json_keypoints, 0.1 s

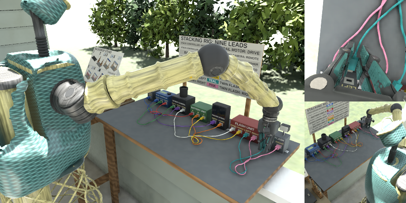R 788 -689 48, 0 0 -100, 3 100 0, 17. Base. Camera -338 -1051 739, 64 67 -38, 71 -70 -2
{"arm": {"points": [788.1, -688.6, 168.4, 787.1, -707.2, 48.4, 788.3, -670.2, 48.4]}, "base": [0.0, 0.0, 0.000]}

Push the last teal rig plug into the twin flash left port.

{"arm": {"points": [793.7, -686.8, 168.4, 792.9, -696.9, 48.4, 793.5, -676.7, 48.4]}}
